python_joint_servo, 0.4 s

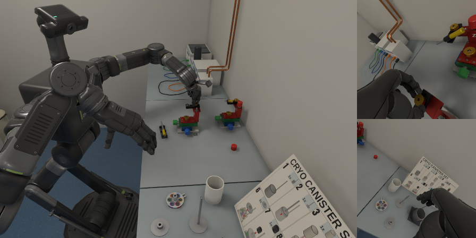R joints 91 67 -40 117 -90 105 -145, 382 -307 357, 0 0 -100, 98 20 0, 96, tips 15 -12 123, 21 106 124, 4 106 125, -13 107 122, -28 104 102. L joints 99 47 -99 98 64 -108 124, 502 328 134, 0 0 -100, -22 -98 0, 21, tips 15 -29 124, 23 -65 125, 6 -65 125, -10 -41 65, -21 -39 60. Torso joints 297. Base. Camera 578 -716 746, -13 81 -57, 99 17 2
right.servo_j([1.595, 1.172, -0.694, 2.035, -1.578, 1.828, -2.538])
right.gripper.move(0.096)
right.move_thumb(0.015, -0.012, 0.123)
right.move_index(0.021, 0.106, 0.124)
right.move_middle(0.004, 0.106, 0.125)
right.move_ring(-0.013, 0.107, 0.122)
right.move_little(-0.028, 0.104, 0.102)
left.servo_j([1.728, 0.826, -1.724, 1.719, 1.119, -1.883, 2.170])
left.gripper.move(0.021)
left.move_thumb(0.015, -0.029, 0.124)
left.move_index(0.023, -0.065, 0.125)
left.move_middle(0.006, -0.065, 0.125)
left.move_ring(-0.010, -0.041, 0.065)
left.move_little(-0.021, -0.039, 0.060)
torso.move(0.297)
base.move(0.000, 0.000, 0.000)

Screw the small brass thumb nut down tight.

left.servo_j([1.766, 0.982, -1.765, 1.895, 1.001, -1.605, 1.758])
left.gripper.move(0.000)
left.move_thumb(0.018, -0.059, 0.112)
left.move_index(0.022, -0.050, 0.119)
left.move_middle(0.005, -0.050, 0.118)
left.move_ring(-0.010, -0.040, 0.062)
left.move_little(-0.021, -0.039, 0.056)
